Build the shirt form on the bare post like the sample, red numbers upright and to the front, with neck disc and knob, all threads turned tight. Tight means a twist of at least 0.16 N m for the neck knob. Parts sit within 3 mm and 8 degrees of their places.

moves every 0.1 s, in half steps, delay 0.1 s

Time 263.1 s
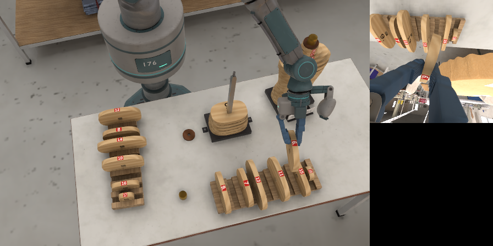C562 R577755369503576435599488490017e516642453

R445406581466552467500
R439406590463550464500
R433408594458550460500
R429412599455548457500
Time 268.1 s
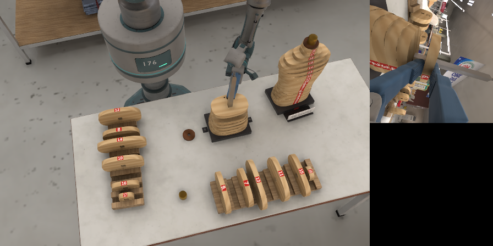C562 R531781425472500404500400500017e546687489

R497496501498500499506
hold
hold
hold
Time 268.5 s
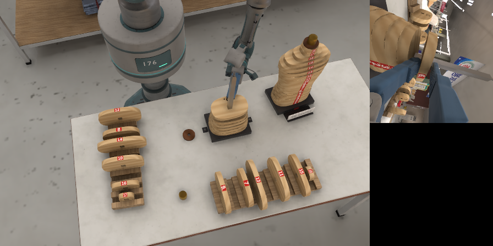C562 R531782425472500404499400500025e546687489

hold
R499494502
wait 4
R501494509
R505494519
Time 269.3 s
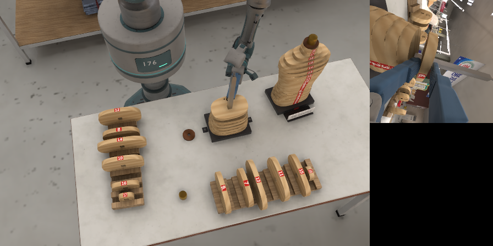C562 R531782425472500404500400500026e547687489

R510494536501500503500
R516492547505496504500
R528486543515486512500
R539482528528476522500
